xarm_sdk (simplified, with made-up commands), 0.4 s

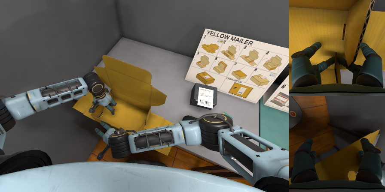R 262 189 829, 31 43 -85, 41 75 53, 112, tips 19 -66 131, 19 66 131, -19 67 130, -19 -66 131. L 412 243 821, -1 -1 -100, 30 95 -1, 93, tips 18 64 131, 19 -46 131, -19 -7 122, -19 7 121. Base. Head 6 59. Camera 120 9 1469, 51 5 -86, 10 -99 0
right.set_servo_cartesian([261.7, 189.3, 829.4, 148.2, 3.2, 149.3])
right.set_gripper_position(850)
right.move_thumb(18.5, -66.4, 131.2)
right.move_index(18.6, 65.8, 131.2)
right.move_middle(-18.6, 67.2, 130.5)
right.move_ring(-18.6, -66.4, 131.1)
left.set_servo_cartesian([412.4, 242.6, 821.0, -179.4, -0.4, 162.6])
left.set_gripper_position(709)
left.move_thumb(17.8, 63.8, 130.7)
left.move_index(18.6, -45.5, 131.0)
left.move_middle(-18.6, -7.3, 121.6)
left.move_ring(-18.6, 7.2, 121.4)
base.move(0.0, 0.0, 0.0)
head.move(5.7, 59.0)

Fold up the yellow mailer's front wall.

right.set_servo_cartesian([263.7, 189.0, 828.4, 148.5, 3.0, 148.9])
right.move_thumb(18.5, -66.5, 130.6)
right.move_middle(-18.6, 69.8, 129.5)
right.move_ring(-18.6, -67.0, 131.6)
left.set_servo_cartesian([411.3, 242.6, 819.7, -179.3, -0.5, 162.5])
left.set_gripper_position(312)
left.move_thumb(18.3, 27.9, 132.6)
left.move_index(18.6, -24.9, 130.2)
left.move_middle(-18.6, 0.9, 117.2)
left.move_ring(-18.6, -1.4, 117.0)
head.move(5.9, 59.0)
